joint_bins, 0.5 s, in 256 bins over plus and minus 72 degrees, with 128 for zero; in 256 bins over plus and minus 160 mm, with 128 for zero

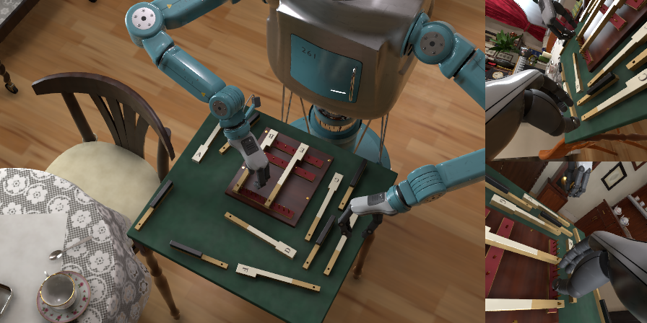R joints 94 38 -104 118 52 -41 33, 451 -33 886, 11 3 -99, 47 88 8, 22, tips 15 28 124, 21 65 125, 4 65 125. L joints 53 75 -55 120 82 -38 -39, 481 262 915, 41 2 -91, -32 94 -12, 21, tips 15 -29 124, 21 -65 125, 4 -65 125. Torso joints 271. Base. Camera 1136 395 2406, -40 -27 -87, -50 87 -4

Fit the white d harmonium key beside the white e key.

92 103 152 113 58 77 211 58 128 128 128 128 128 128 128 128 128 128 128 128 128 128 128 128 58 128 128 128 128 128 128 128 128 128 128 128 128 128
